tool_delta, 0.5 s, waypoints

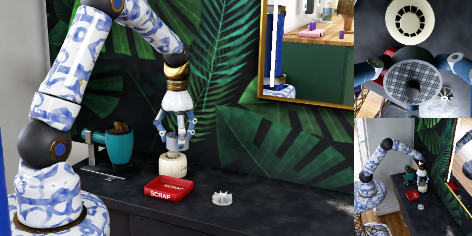R 1 502 1408, 1 100 0, 95 -1 -32, 60, tips 0 -38 146, 33 19 146, -33 19 146. Base. Camera 1481, 0 30 95, 100 0 0

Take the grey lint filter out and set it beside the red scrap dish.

R501585571499500544485t500511497i486492496m514492496 B500500500
